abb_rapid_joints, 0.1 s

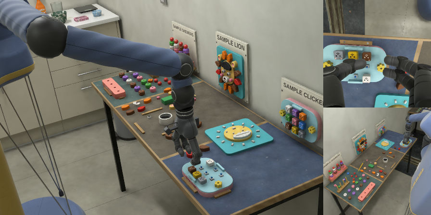R joints 87 107 -112 87 -65 3 0, 282 -961 872, 1 2 -100, 34 94 3, 38, tips 0 -36 166, 15 24 160, -15 24 160. Torso joints 817. Base. Camera -621 -1880 1735, 59 67 -45, 71 -70 -11
MoveAbsJ [87.0,107.4,-112.1,86.8,-64.9,3.3,-0.5], vmax, fine, tool0;
g_MoveTo 37.8;
Set_thumb [0.0,-36.3,166.4];
Set_index [15.2,24.0,160.0];
Set_middle [-15.2,24.0,160.0];
Set_torso [816.5];
Set_base [0.0,0.0,0.0];

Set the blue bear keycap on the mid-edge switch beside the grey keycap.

MoveAbsJ [88.3,106.1,-112.1,90.6,-66.1,1.4,4.3], vmax, fine, tool0;
g_MoveTo 28.3;
Set_thumb [0.0,-26.3,159.4];
Set_index [15.2,24.5,159.9];
Set_middle [-15.2,24.5,159.9];
Set_torso [819.0];
Set_base [-0.1,0.0,0.0];
